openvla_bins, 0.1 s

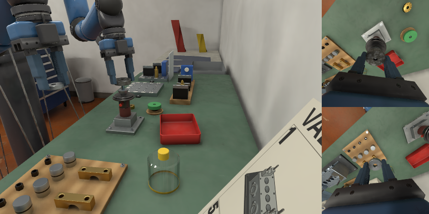R -237 -55 461, 15 94 29, 57 -32 76, 36. L -124 -91 670, 14 97 22, 82 -24 53, 51. Camera 340, -2 -92 -38

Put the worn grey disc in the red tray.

128 128 128 128 128 128 71 132 123 124 128 127 127 115
